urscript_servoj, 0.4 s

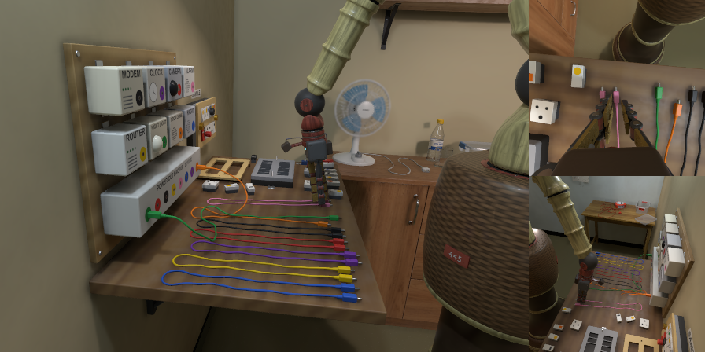R joints 49 23 41 92 -9 35 160, 320 -374 34, -18 7 -98, 36 93 0, 18. Torso joints 316. Base. Camera 859 451 405, -38 -87 -31, -92 38 4
servoj([0.8600, 0.4005, 0.7085, 1.6013, -0.1616, 0.6100, 2.7857])
rq_move(221)
set_torso([0.316])
set_base([0.000, 0.000, 0.0000])

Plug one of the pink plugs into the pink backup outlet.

servoj([0.8608, 0.4360, 0.6800, 1.6177, -0.1676, 0.5840, 2.7923])
set_base([0.000, 0.000, -0.0001])
